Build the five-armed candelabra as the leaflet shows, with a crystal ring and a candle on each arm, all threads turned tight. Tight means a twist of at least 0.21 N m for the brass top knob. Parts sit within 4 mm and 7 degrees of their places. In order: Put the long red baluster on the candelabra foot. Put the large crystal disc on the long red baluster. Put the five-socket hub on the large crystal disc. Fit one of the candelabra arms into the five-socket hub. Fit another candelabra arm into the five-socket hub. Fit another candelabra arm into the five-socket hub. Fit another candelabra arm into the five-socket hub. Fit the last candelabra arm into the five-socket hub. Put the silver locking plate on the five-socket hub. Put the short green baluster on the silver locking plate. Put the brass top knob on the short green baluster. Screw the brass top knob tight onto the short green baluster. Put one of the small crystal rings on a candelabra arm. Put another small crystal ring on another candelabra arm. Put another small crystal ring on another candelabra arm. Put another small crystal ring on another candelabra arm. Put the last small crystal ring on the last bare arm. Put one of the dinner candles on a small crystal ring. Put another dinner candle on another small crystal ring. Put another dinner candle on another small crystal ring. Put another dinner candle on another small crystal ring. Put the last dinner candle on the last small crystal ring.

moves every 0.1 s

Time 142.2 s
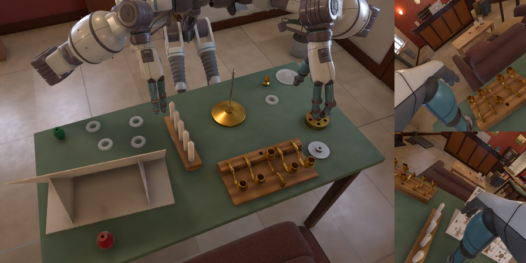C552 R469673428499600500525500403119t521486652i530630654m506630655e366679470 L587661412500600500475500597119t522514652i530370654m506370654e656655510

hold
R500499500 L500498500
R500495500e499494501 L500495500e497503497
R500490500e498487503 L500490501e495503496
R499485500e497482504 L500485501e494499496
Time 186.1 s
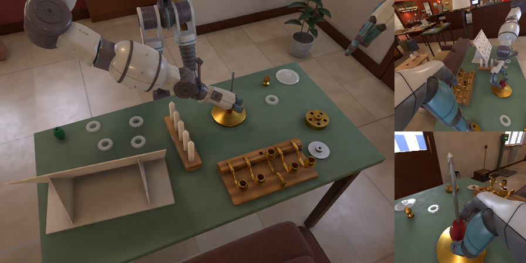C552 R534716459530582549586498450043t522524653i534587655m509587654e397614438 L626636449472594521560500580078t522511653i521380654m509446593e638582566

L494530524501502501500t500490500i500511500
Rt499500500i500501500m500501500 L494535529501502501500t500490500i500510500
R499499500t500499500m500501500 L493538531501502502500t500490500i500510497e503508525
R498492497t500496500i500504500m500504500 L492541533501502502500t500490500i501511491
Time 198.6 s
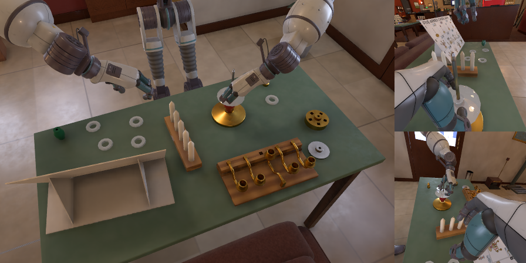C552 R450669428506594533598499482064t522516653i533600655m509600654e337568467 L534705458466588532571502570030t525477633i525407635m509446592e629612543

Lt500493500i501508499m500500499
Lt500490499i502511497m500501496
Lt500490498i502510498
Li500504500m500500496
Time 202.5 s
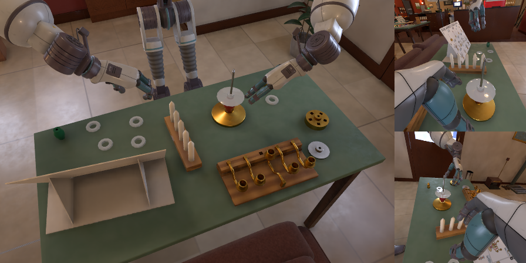C552 R450669428506594533598500482064t522516653i533600655m509600654e337568467 L564692452467589532571501570105t522505653i533382657m509378655e633604550

L549519496500500499500t500491501i500495498m500503500e500508504
L550518495499500498500t500501500i500494498m500501500e499507502
L550520496i500500499e498508500
L550519496t500505499i500501499e497508497
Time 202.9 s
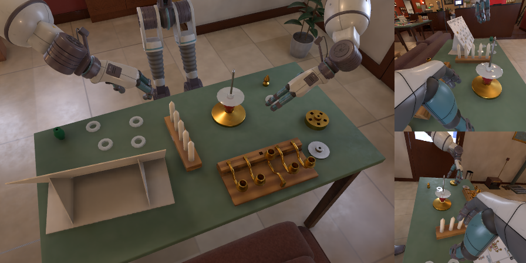C552 R450669428506594533598499482064t522516653i533600655m509600654e337568467 L585699450467589531571501570106t521504654i533377655m509379655e632608551

L549520497500500499500i500502500e496509494
L549520496500500498500i500501500e495510492
L549519496e494510490
L549518497500500498500e492511487
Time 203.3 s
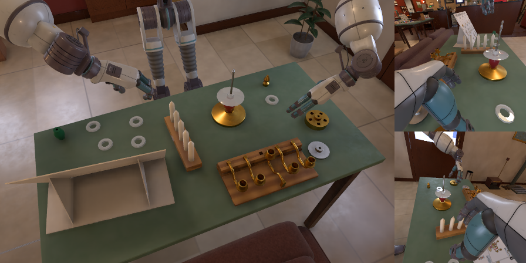C552 R450669428506594533598500482064t522516653i533600655m509600654e337568467 L605707449468590531571501570106t521505653i533379655m509379655e630612548

L547518497e490511484
L541516497499500498500
L533515497
L525510498
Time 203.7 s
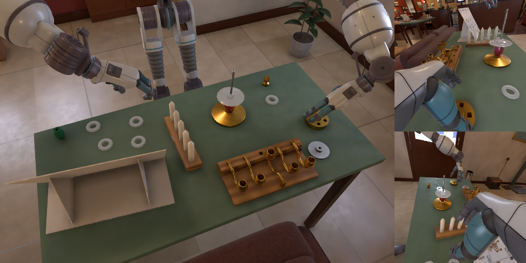C552 R450669428506594533598500482064t522516653i533600655m509600654e337568467 L622714448469590530571501571106t521505653i533379655m509379655e626617542

L518507498
L509503499
hold
hold
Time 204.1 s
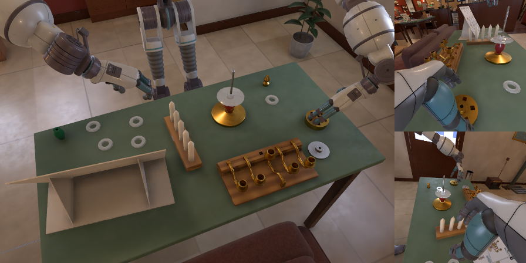C552 R450669428506594533598500482064t522516653i533600655m509600654e337568467 L625715448470590530571500570106t521505653i533379655m509379655e624619539

hold
L500509500
L500517499
L500524500
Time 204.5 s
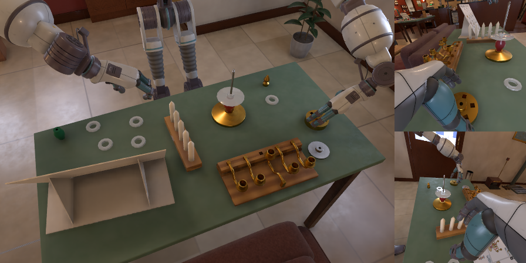C552 R450669428506594534598500482064t522516653i533600655m509600654e337568467 L625720447470590530571500570106t521505653i533379655m509379655e623622537

L500524499500500499500
L500521499e490509489
L499516499
L500508500
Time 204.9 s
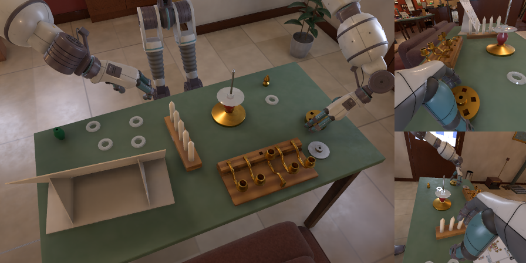C552 R450669428506594533598499482064t522516653i533600655m509600654e337568467 L625727447470591530571500571106t521505653i533379655m509379655e619626533

hold
L500502501m500499500
hold
Lt500498500m500502500
Lt500495500i500504500m500506500
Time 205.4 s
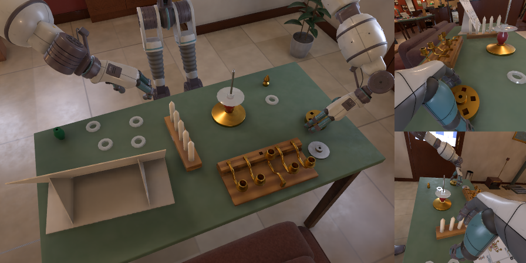C552 R450669428506594533598500482064t522516653i533600655m509600654e337568467 L625728447470591529571500571105t521505653i533379655m509379654e618627533

Lt500495500
Lt500495500i500503500m500506501
Lt500495500i500503500m500506501
Lt500495500i500503500
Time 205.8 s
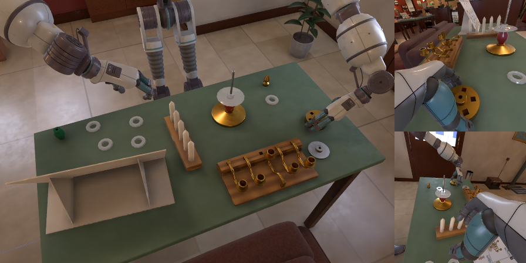C552 R450669428506594533598499482064t522516653i533600655m509600654e337568467 L625728447470591529571501571093t522498653i533384655m510384654e618627533

Lt500501500i500503500m499505500
Lt500501500i500503500m499505500
Li500503500m499505500
Li500503500m499505500
Li500503500m499505500
Li501503500m500505500
Li501503500m500505501
